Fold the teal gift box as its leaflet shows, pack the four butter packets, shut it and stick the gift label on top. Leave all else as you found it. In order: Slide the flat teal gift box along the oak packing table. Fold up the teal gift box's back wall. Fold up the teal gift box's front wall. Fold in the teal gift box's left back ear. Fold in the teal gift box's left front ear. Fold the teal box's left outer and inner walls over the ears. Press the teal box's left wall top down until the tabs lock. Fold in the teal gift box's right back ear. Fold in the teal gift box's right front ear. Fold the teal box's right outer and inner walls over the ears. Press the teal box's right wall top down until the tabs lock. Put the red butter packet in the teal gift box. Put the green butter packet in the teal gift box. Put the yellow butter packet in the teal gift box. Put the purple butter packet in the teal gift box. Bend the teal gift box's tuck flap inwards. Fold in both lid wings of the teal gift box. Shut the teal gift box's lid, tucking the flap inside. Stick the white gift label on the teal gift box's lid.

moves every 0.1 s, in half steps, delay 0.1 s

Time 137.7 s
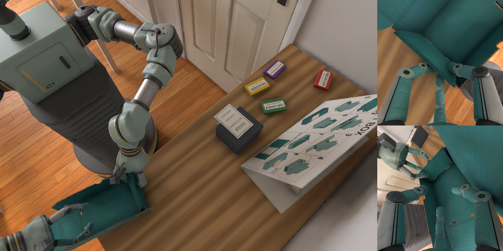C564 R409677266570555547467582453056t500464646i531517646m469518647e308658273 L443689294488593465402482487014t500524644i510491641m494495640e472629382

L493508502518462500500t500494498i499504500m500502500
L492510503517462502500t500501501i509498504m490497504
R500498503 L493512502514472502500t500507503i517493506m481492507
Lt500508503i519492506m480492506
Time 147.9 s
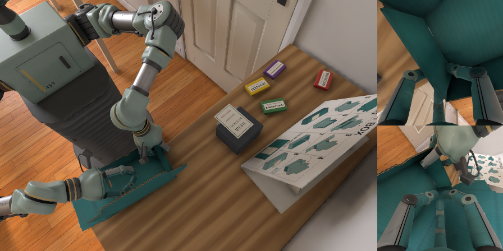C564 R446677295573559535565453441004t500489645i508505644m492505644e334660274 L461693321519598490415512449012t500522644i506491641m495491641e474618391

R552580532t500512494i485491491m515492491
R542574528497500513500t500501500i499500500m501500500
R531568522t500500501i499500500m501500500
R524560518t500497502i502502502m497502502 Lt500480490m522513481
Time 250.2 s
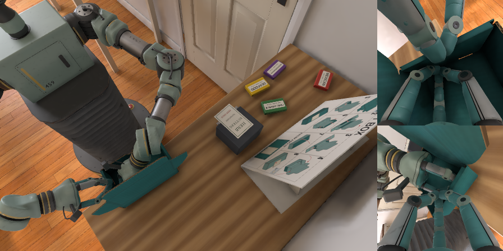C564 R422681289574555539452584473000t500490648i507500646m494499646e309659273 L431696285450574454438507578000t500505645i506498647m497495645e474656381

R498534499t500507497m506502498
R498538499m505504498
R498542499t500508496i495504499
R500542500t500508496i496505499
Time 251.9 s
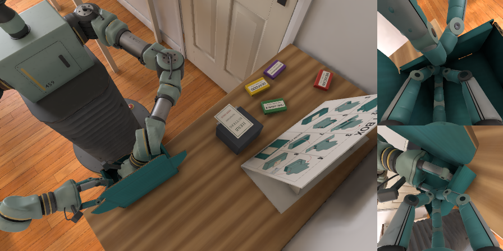C564 R422682288574555539452583474003t500487648i506497643m493496643e310660273 L431696285450574455438506578000t500505645i506497647m497495645e474655381

R522498505500498503500 L519508506504498498500
R539500507499496502500 L536508507501496498500i466518469
R553504509500494500500 L556508511501494498500
R567506511500492500500t500503498 L569508515501492498500
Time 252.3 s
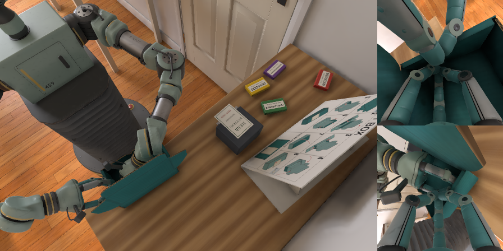C564 R426681288573556540451583473000t500490647i506501644m493501644e315659272 L435696286451574455437506577000t500505645i507498647m498495644e475655382

R576506513500492500500 L576508516501492498500
R579506513499492502500 L579508515501492498500
R579506513499492502500 L578508514501492498500
R577506511500492500500 L578508514501490498500
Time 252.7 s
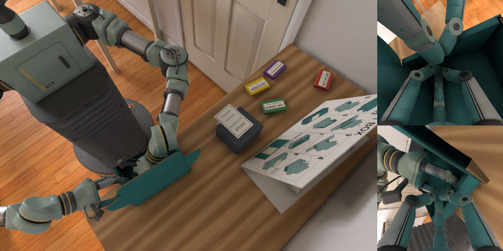C564 R437681290571556543452583471000t500490646i506501644m493501644e324659273 L445696287453575453434506575000t500505645i507498647m498495644e477654385

R572508512500492500500 L575508514501490498500t500477484i468516472m525518477
R565508511500492500500t500503499 L568508513t500483489i475512481m518513485
R557508510 L559508511501494498500t500490494i482507489m511509492
R545508509500496500500 L545508509501494498500t500496498i491502495m503504498
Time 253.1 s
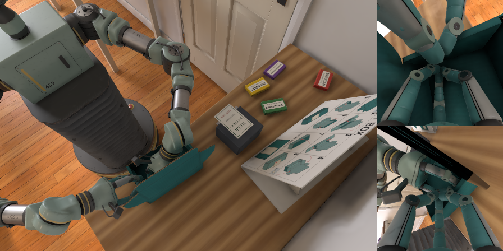C564 R448681291569556546454583469000t500490646i506502644m493502644e337658275 L456696289455575451431506572000t500505645i507498647m498495645e479654388

R529508506m504504500 L528508508t500499499i495501497m499502500
Lt500489493i482508488m511509491
Lt500480486i470515476m522516480
Lt500475482i465518469m527519473
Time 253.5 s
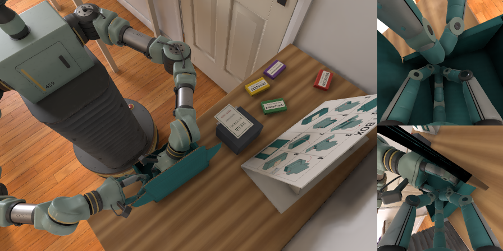C564 R452681291569555547454583469000t500490646i506502644m493502644e343658277 L461696289456575450429506570000t500505645i507498647m498495644e479654389

Lm527519474
R500504503 L505504504500500500500
R487486502 L505488510m526519475
R472464502 L507466519t500475483m526519475
R453450502t500503498 L516438537
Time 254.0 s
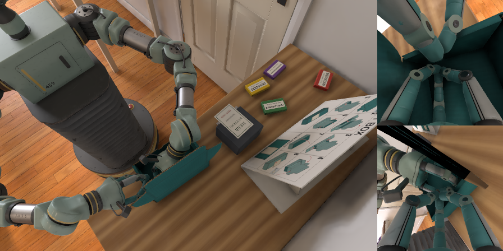C564 R452680291568556547454583469000t500491646i506503644m493504645e343658276 L461696290456575450429505570000t500505645i507498647m498495644e480654390

R441444504t500507496i492497496m508498495e448468484 L525412553t500476484i466517470m526519476
R434450506t500497501i502503501m496505501e444474486 L532398567t500485490i475512480m517514485
R438448505t500497502i501502502m497504502 L537396574500496500500t500497497i490503493m504506496
R455418503m496504502 L547414577504470501500t500515501i509491500m485495502
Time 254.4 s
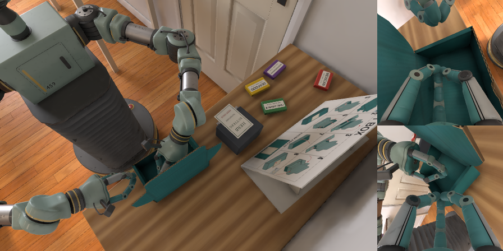C564 R442672292569556547454583469002t500491646i507506645m492507645e334653274 L466683298457575450429506570000t500505645i508498647m498495644e483648397

R475382502t500500501i500500501 L559440582510442501500t500523501i518486500m476490502
R490354502t500503500i498498500m500499500 L570462587514420502500t500525501i525483501m471486503
R499340504t500504500i498497500m501498500 L575470588514410502500t500528501i527484501m471485502
R499338504i497497500 L576476587514406502500t500522500i520489500m480489500
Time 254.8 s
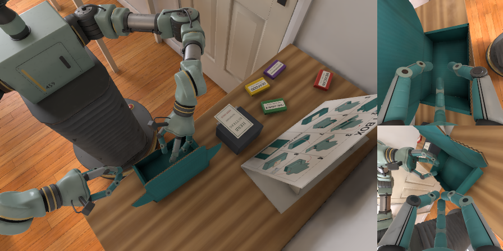C564 R438653291568556547454583469005t500491647i507506647m490509647e331644273 L476673311474578443410502544044t500529646i526485647m474485647e488640413

R499346502t500503500m502497500 L574480585514406502500
R497390503m502497500 L576484584514406502500
R499440502t500502499i498498499m503497500 L577486585516406500500t500501500i501499500m499499500
Rt500502499m504498500 L577490585516406500500
